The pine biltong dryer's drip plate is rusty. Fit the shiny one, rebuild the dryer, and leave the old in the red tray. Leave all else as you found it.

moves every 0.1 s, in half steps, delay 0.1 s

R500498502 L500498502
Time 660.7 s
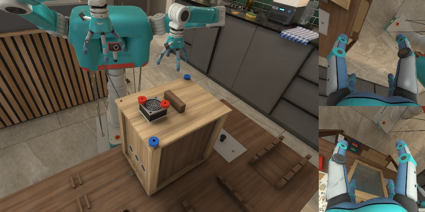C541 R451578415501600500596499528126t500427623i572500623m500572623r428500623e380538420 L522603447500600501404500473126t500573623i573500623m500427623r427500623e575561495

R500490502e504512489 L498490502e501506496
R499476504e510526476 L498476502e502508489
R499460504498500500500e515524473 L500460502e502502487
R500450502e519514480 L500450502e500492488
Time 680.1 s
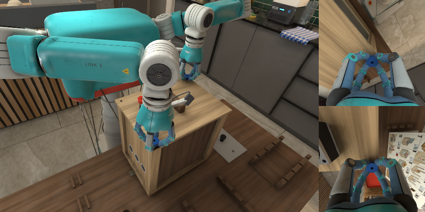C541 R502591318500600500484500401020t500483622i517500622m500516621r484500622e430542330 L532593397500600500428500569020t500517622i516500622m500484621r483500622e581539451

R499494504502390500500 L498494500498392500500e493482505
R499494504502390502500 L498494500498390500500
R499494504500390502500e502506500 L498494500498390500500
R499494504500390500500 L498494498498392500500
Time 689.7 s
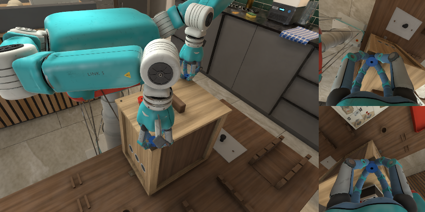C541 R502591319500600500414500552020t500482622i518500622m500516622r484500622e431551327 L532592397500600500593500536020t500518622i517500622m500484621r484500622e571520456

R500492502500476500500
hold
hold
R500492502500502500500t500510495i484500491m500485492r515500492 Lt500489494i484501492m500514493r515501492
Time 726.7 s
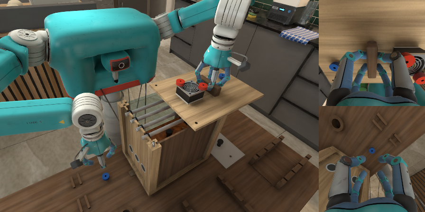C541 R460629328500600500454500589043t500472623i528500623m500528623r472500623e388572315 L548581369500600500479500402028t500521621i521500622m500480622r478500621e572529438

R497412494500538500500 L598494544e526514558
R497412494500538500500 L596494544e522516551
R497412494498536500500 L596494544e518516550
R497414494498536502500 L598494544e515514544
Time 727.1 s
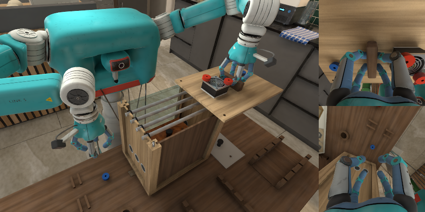C541 R459610327501600500480500598043t500472623i528500623m500528623r472500623e387562315 L569581378500600500479500402028t500521621i521500622m500480622r478500621e578533451

R497414496500536500500 L598494544e512514538
R497416496500536500500 L596494544e508512533
R497420496500532500500 L596496544
R497438496500524500500 L596500542
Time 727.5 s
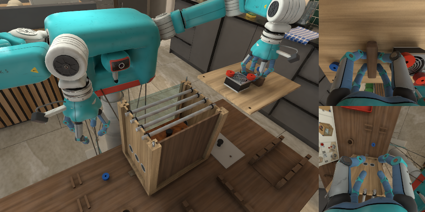C541 R459592326500600500507500600043t500472623i528500623m500528623r472500623e388552317 L591581388500600500479500402028t500520621i521500622m500480622r479500621e581536459

R498458498500518500500 L594510543
R498478500 L592524541
L585540537
L574558533
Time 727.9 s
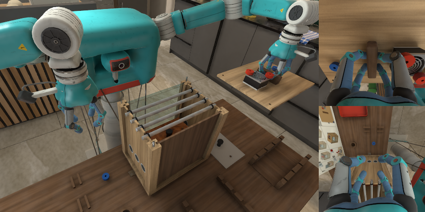C541 R459582325500600500521500598043t500472623i528500623m500528623r472500623e389548318 L615586397500600500479500402028t500520621i521500622m500480622r479500621e584542462

L558574527
L541586521
L527594513t500474483i463501471r536501472e509530496
L514596508
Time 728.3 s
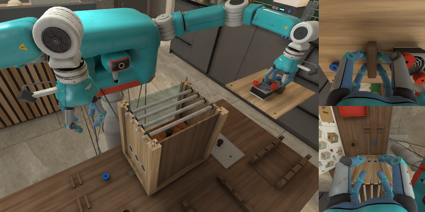C541 R459582325500600500521500598043t500472623i528500623m500528623r472500623e389548318 L627604402500600500479500402028t500520621i521500622m500480622r479500621e586549462

L505598503
L500600502500498500500
L498602502
L498600502
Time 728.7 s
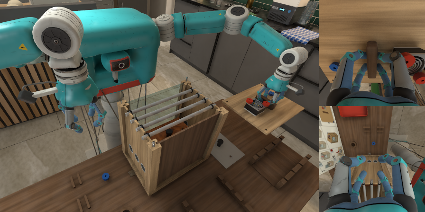C541 R459583325500600500521500598043t500472623i528500623m500528623r472500623e389548318 L629628403500600501479501402028t500520621i521500622m500480622r479500621e588558460

L498598500
L498592500
L498584500
L498560502
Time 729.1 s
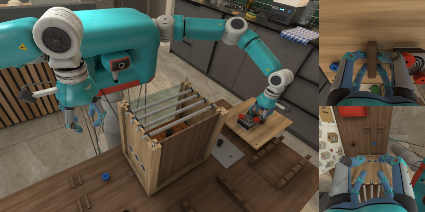C541 R459583325500600500521500598043t500472623i528500623m500528623r472500623e389548318 L628648403500600501480501402028t500520621i520500622m500480622r479500621e588567457

L498538502
L498524502
L498518500
L500508502
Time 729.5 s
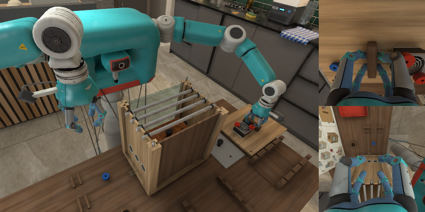C541 R459582325500600500521500598043t500472623i528500623m500528623r472500623e389548318 L628660403500600501479501402028t500521621i520500622m500480622r479500621e588574454

hold
L498502502
hold
L498504502t500480488i470501480m500530481r530501481
L498502502t500493497i488500495m500511495r511500495
L498498502t500501500i501500500m500499500r499500500
Lt500502500i502500500m500498500r498500500
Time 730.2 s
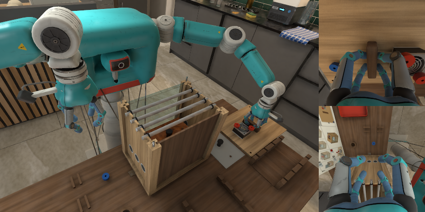C541 R459583325500600500521500598043t500472623i528500623m500528623r472500623e389548318 L628661403500600501479501402029t500522622i521500622m500479622r478500621e588574454

Lt500503500i503500500m500497500r497500500
Lt500503500i504500500m500496500r496500500
Lt500506501i507500501m500493501r494500501
Lt500506501i507500501m500493501r494500501
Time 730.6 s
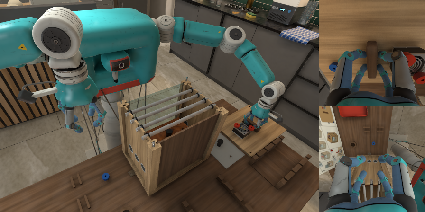C541 R459583325500600500521500598043t500472623i528500623m500528623r472500623e389548318 L628661403500600500479500402037t500525622i525500622m500475622r474500622e588574454

L498492500t500504501i505500501m500495501r496500501
L498474500
L498454500e502468508
L489432496
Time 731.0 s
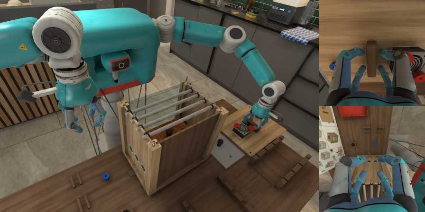C541 R459583325500600500521500598043t500472623i528500623m500528623r472500623e389548318 L628659403500600500479500402047t500530623i530500623m500470623r470500623e588573454

L473418489
L460410483
L449408479
L444408476500500500500
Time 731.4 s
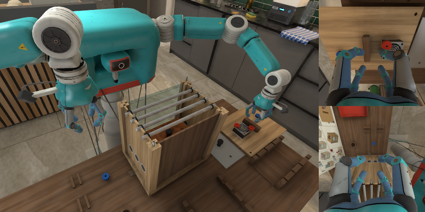C541 R459582325500600500521500598043t500472623i528500623m500528623r472500623e389548318 L622640400500600500480500402048t500530623i531500623m500469623r470500623e588559460

L444408474
L444408474
L444408476e490456500
L442408475
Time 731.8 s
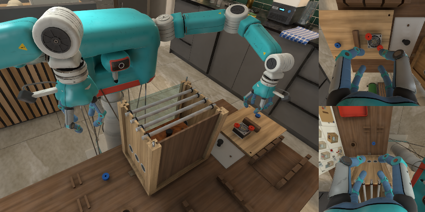C541 R459582325500600500521500598043t500472623i528500623m500528623r472500623e389548318 L610621394500600500480500402048t500530623i531500623m500469623r470500623e586550461

L442410475
L440412473
L435416470
L428424465
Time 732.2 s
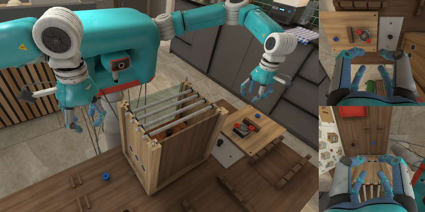C541 R459582325500600500521500598043t500472623i528500623m500528623r472500623e389548318 L597601388500600500480500402048t500530623i531500623m500469623r470500623e584542459

L423432460
L418444457
L413456452e479470453
L408468449
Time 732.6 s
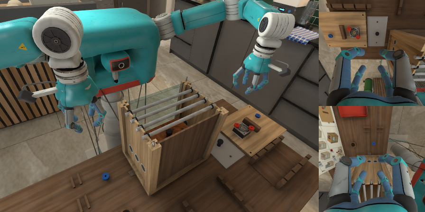C541 R459582325500600500521500598043t500472623i528500623m500528623r472500623e389548318 L580588379500600500480500402048t500530623i531500623m500469623r470500623e580536450

L406476447
L406488447
L408496447
L406500445
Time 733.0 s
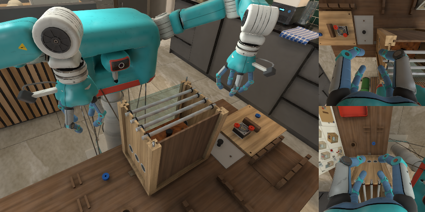C541 R459582325500600500521500598043t500472623i528500623m500528623r472500623e389548318 L562585369500600500480500402048t500530623i531500623m500469623r470500623e575533440

L406500445e458490433
L406500445e452492432
L406500447e448496433
L410504448e447500435
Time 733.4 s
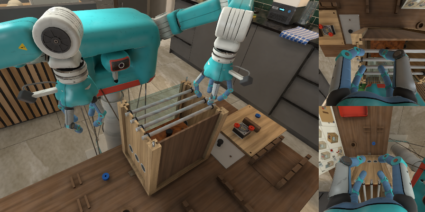C541 R459583325500600500521500598043t500472623i528500623m500528623r472500623e389548318 L539585355500600500480500402048t500530623i531500623m500469623r470500623e563532421

L419510453e448504441
L445522470
L475530489
L493520497
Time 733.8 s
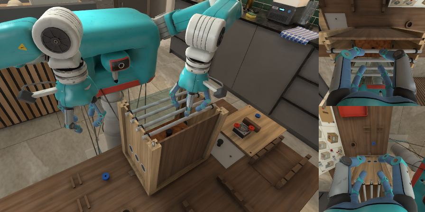C541 R458583325500600500521500598043t500472623i528500623m500528623r472500623e389548318 L524589347501600500480500402048t500530623i531500623m500469623r470500623e555533412

hold
hold
hold
hold
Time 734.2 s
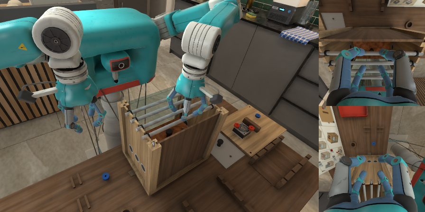C541 R459582325500600500521500598043t500472623i528500623m500528623r472500623e389548318 L524591346500600500480500402048t500530623i531500623m500469623r470500623e555534412

L500514502t500495500i495500500m500505500r504500500
L498532500
L500538500t500495500i495500500m500505500r504500500
L500532500t500496500i495500500m500505500r504500500
